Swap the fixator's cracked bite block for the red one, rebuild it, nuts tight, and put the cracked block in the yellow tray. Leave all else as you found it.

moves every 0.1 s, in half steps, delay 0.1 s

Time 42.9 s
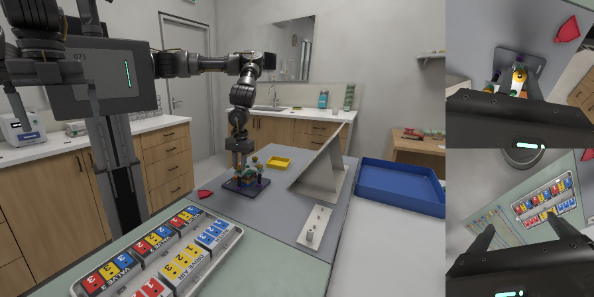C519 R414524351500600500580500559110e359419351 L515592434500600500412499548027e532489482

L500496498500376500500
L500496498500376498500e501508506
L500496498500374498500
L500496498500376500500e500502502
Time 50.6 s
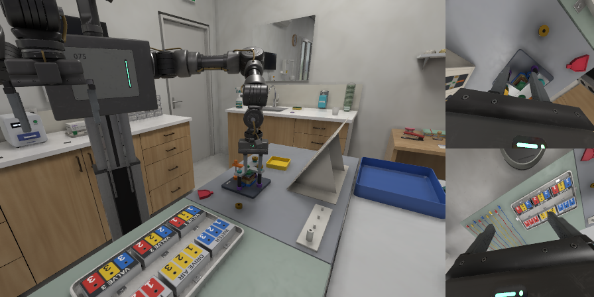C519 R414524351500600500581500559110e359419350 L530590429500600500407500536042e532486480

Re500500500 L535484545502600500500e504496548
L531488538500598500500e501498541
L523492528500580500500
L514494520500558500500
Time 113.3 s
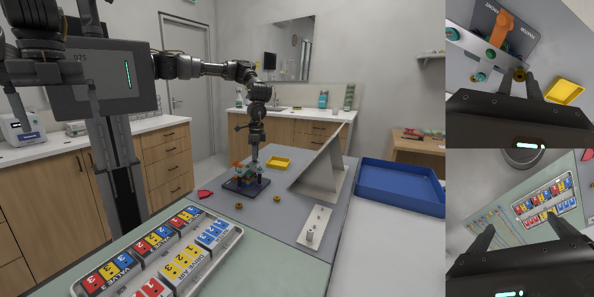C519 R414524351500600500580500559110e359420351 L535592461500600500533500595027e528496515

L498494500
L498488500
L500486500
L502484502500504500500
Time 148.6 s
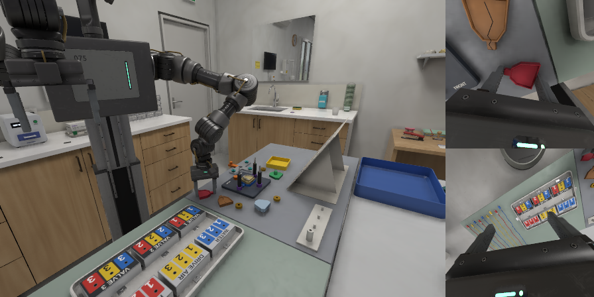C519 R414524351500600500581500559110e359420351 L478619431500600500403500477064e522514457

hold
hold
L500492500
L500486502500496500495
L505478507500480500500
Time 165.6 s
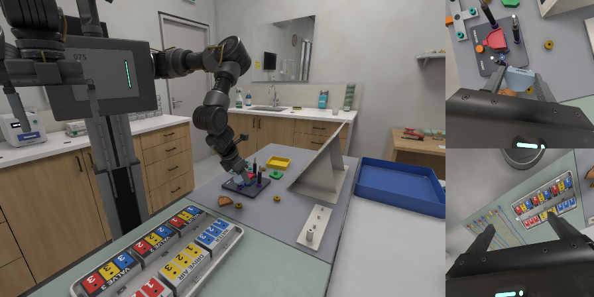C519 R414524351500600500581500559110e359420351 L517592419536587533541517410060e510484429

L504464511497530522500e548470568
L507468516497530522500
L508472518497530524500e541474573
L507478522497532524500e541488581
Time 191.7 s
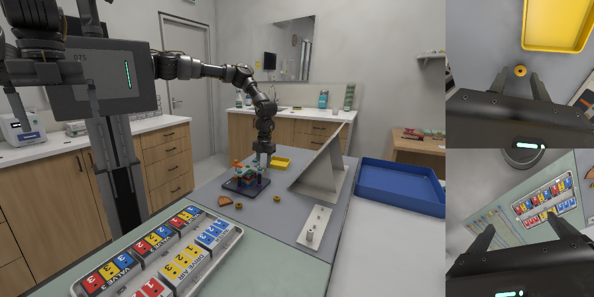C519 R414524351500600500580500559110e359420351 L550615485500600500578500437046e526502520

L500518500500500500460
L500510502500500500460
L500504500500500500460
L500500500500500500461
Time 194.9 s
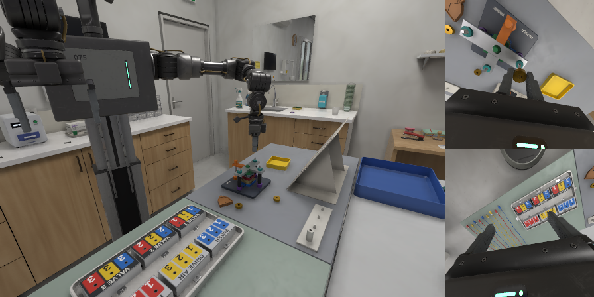C519 R414524351500600500581500559110e359420351 L535581462500600500528500596027e527493518

L500516498
L498524500
L498526500
L500528500e502506492
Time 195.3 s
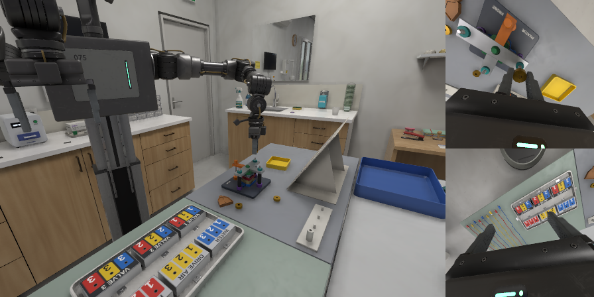C519 R414524351500600500581500559110e359420351 L535586461500600500528500596027e528495517

L500528500e502504492
L500524500e501504494
L500520500
L500514500
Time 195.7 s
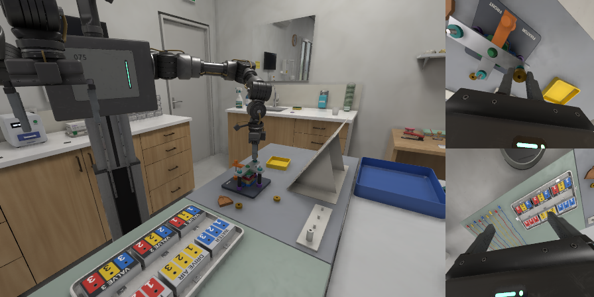C519 R414524351500600500581500559110e359420351 L535591461500600500528500596027e528496515

L498508500
hold
hold
L500502500500548500500
L500502500500596500500
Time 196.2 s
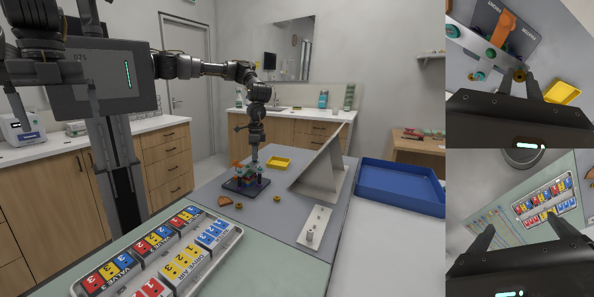C519 R414524351500600500580500559110e359420351 L535592461500600500528500596027e528496515

L500502500500618500500
L500502500500620500500
L500502500500622500500e500496498
L500502500500622500500
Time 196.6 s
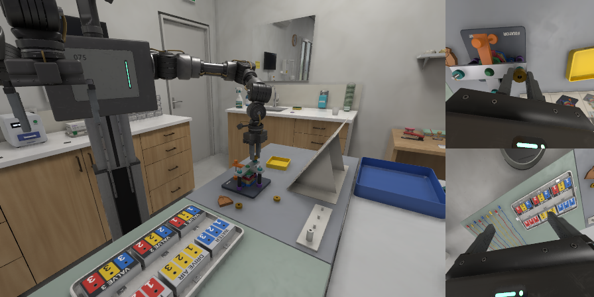C519 R414524351500600500580500559110e359419351 L535592461500600500591500542027e528496515

L500502500500622500500
L502502500500620500500e503492495
L502502500500620500500
L502502500500620500500
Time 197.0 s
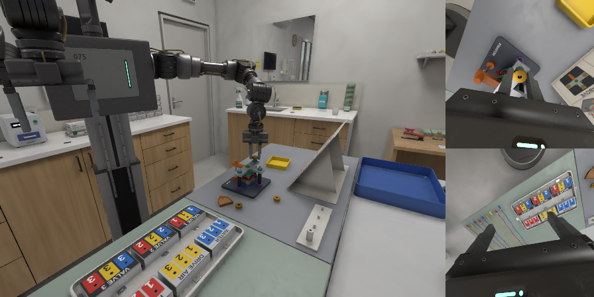C519 R414524351500600500580500559110e359420351 L535592461500600500591500458027e528494515

L502502500500620500500
L502502498500620500500
L502502498500620500500
L502502498500620500500
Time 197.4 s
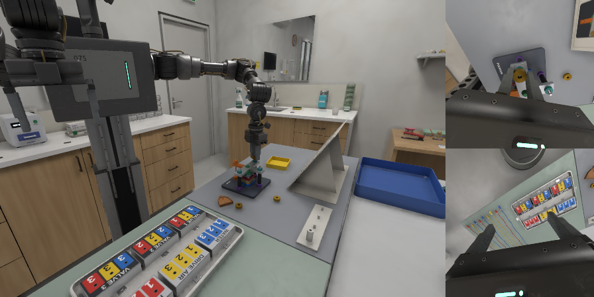C519 R414524351500600500581500559110e359420351 L535592461500600500527500404027e528494515

L502502498500622500500e501494494
L500502498500620500500
L500502498500620500500
L500502498500622500500
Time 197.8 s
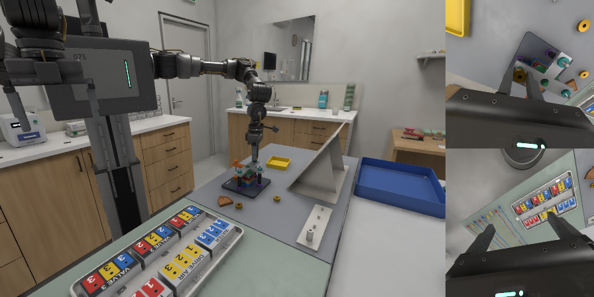C519 R414524351500600500580500559110e359419350 L535592461500600500444500417027e528493514

L500502498500620500500e504490493
L500502498500620500500
L500502498500620500500
L498502498500620500500
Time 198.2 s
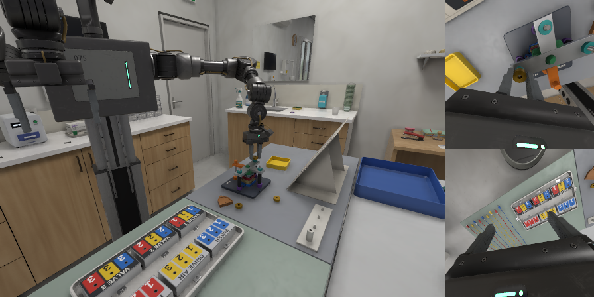C519 R414524351500600500580500559110e359420351 L535592461500600500401500489027e529492513

L498502498500620500500
L498502498500620500500
L498502500500620500500e501494496
L498502500500612500510
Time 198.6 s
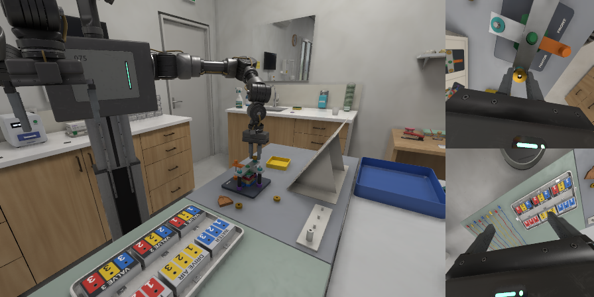C519 R414524351500600500580500559110e359420351 L535592461500600500427500568027e529491513

L498502500500574500507
hold
L500500500
L500500500500492500500
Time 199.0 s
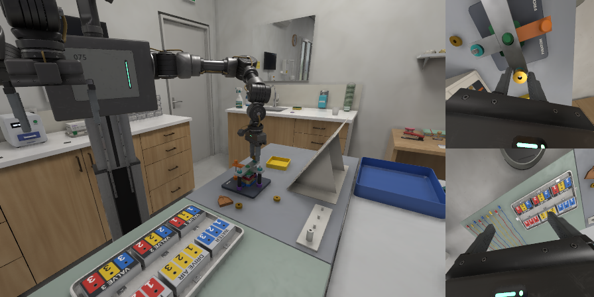C519 R414524351500600500581500559110e359420351 L535592461500600500462500593034e529491512

L500498500500450500500
L502496500500404500500
L502498500500382500500
L500500500500376500500e499502504
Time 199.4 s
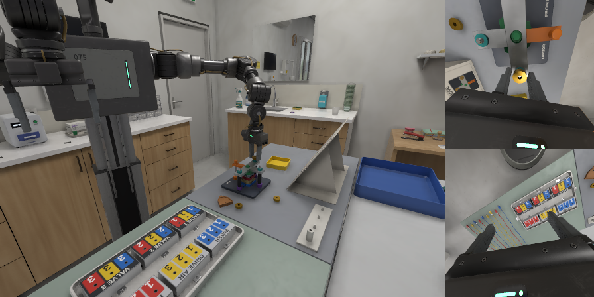C519 R414524351500600500581500559110e359420351 L535592461500600500426500567034e529492513

L500500500500376500500
L500498500500376500500
L498500502500376500500e499502504
L498500500500374500500
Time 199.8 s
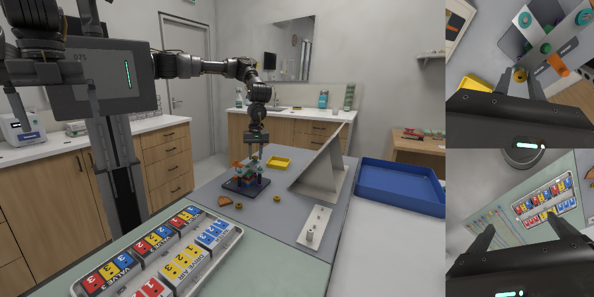C519 R414524351500600500581500559110e359420351 L535592461500600500401500484034e529493513

L500500500500376500500
L500500500500376500500
L500500500500374500500e500502500
L500498500500376500500
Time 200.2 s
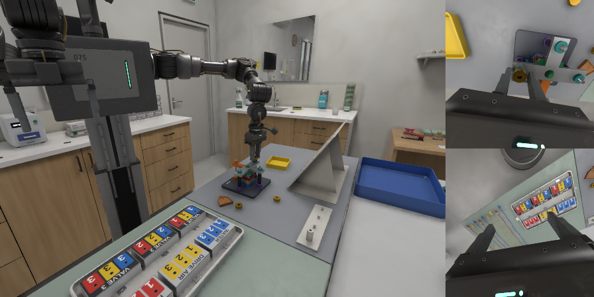C519 R414524351500600500581500559110e359420351 L535592461500600500451499413034e528494514

L500498500500376500500
L500500500502374500500
L500500500502376500500
L500500500500374500500e500500498
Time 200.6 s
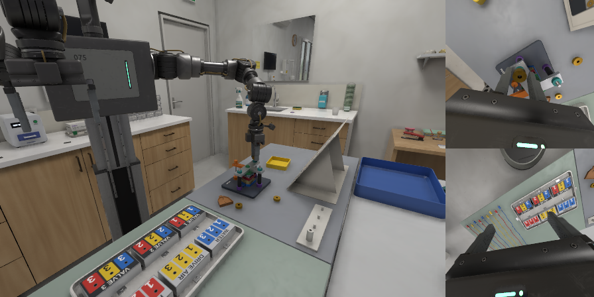C519 R414524351500600500581500559110e359420351 L535592461500600500527500404034e528494515

L500500500500374498500
L498500500500376498500
L498500500500376500500
L500500502500376500500
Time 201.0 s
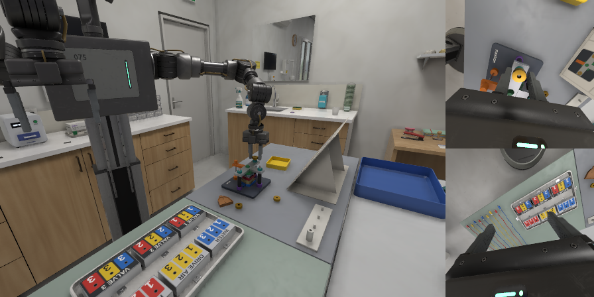C519 R414524351500600500581500559110e359420351 L535592461501600500592499461034e528495514

L500500500500376500500e500502500
L500500500500378500500
L500498500500376500500
L498498500500382500466
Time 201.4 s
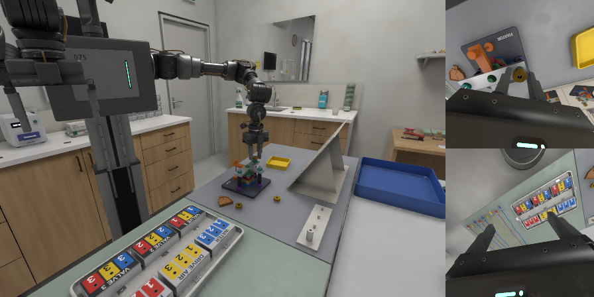C519 R414524351500600500580500559110e359420351 L535592461500600500582499557034e528496515

L498498500500412500500
L500500500500448500500e500498500
L500500500498476500500
hold
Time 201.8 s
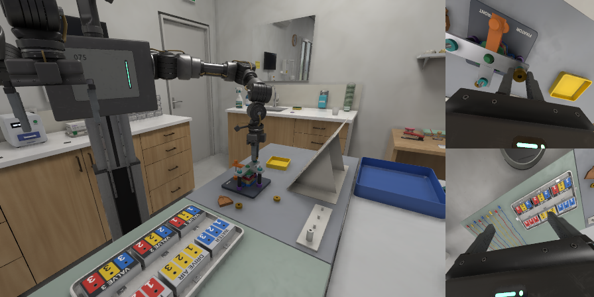C519 R414524351500600500581500559110e359419351 L535592461500600500540499592026e528496515

hold
hold
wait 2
L500500500500546500500
L500500500500594500500
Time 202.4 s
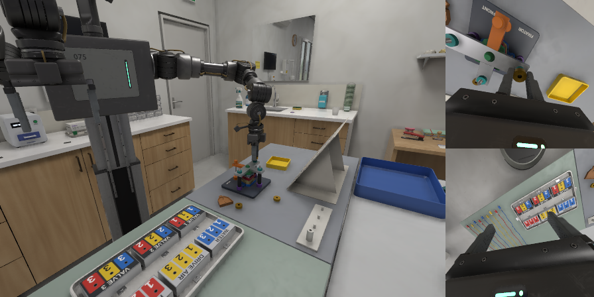C519 R414524351500600500581500559110e359419351 L535592461501600500542500591026e528496515

L500500500500616500500e503492497
L500500500500616500500
L500500500500618500500
L500500500500618500500
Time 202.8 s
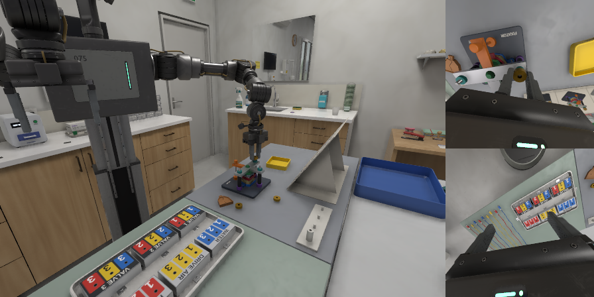C519 R414524351500600500581500559110e359420351 L535592461500600500591500542026e528495515

L500500500500618500500
L500500500500618500500
L500500500500616500500e501494496
L500500500500618500500
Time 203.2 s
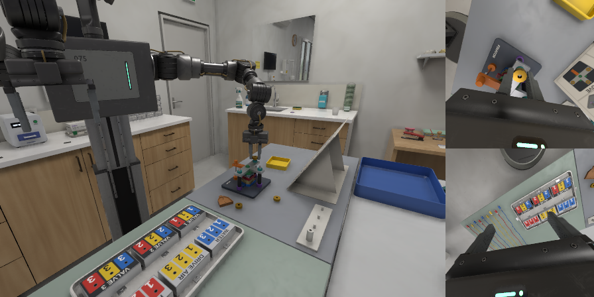C519 R414524351500600500581500559110e359420351 L535592461500600499586500450026e528495515

L500500500500616500500
L500500500500618500500
L500500500500618500500e501496496
L500500500500618500500
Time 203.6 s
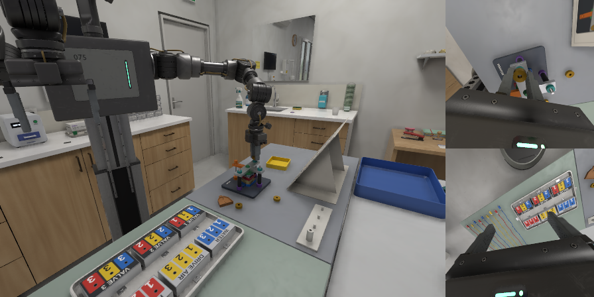C519 R414524351500600500580500559110e359419351 L535592461500600500520500402026e528494515

L500500500500618500500
L500500500500618500500e504492493
L500500500500618500500
L500500500500618500500
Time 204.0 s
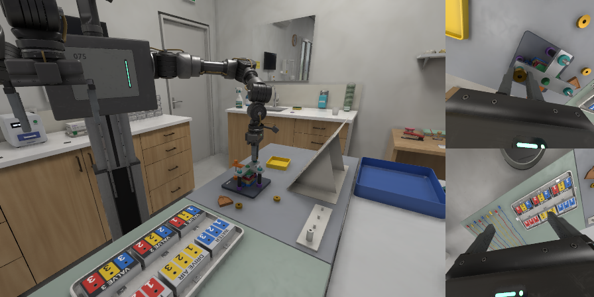C519 R414524351500600500580500559110e359420351 L535592461499600500440500420026e529493514

L500500500500618500500
L500500500500618500500
L500500500500618500500
L500500498500618500500e500494498
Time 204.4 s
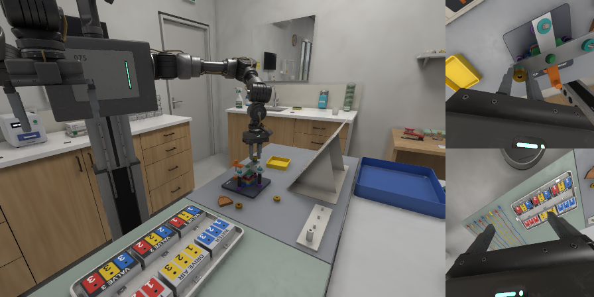C519 R414524351500600500581500559110e359420351 L535592461500600500400500492026e529493513

L500500498500618500500
L500500500500618500500
L500500500500616500500e500494498
L500500500500610500510
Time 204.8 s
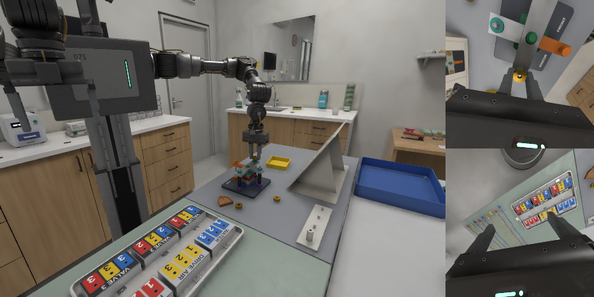C519 R414524351500600500581500559110e359419351 L535592461500600500428500569025e529492513

L500500500500572500509
hold
L500500500
L500500500500492500500
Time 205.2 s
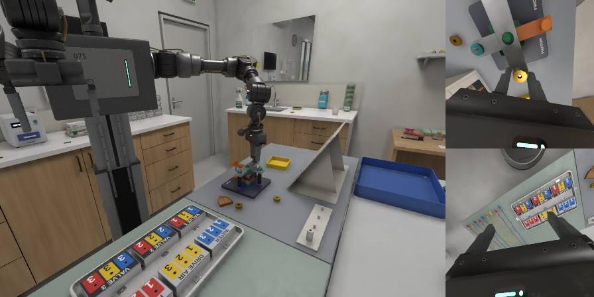C519 R414524351500600500581500559110e360419350 L535592461500600500462500593034e529491513

L500500500500450500500
L500500500500404500500
L500500500500380500500e499502504
L500500500500376500500
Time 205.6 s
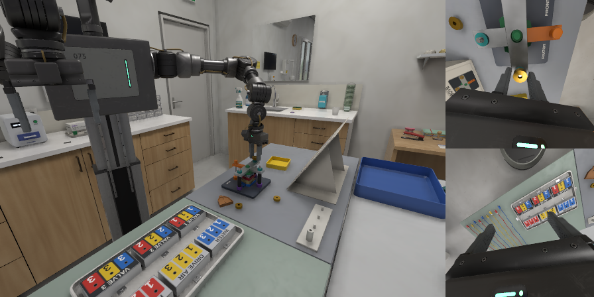C519 R414524351500600500581500559110e360419350 L535592461500600501426500567034e529492513

L500500500500376500500
L498500500500376500500e499502504
L498498500500376500500
L500498500500376500500
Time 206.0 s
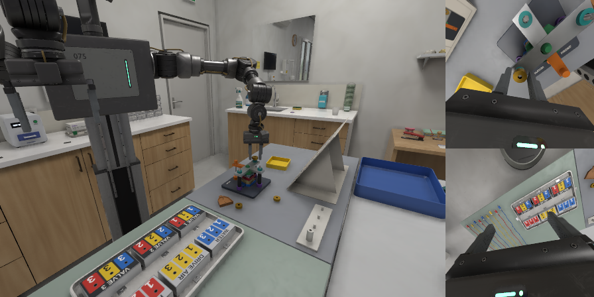C519 R414524351500600500581500559110e360419350 L535593461500600500400500495034e529493513

L500500500500374500500
L500500502500376498500e500502502
L500500500500376498500
L500500500500376500500
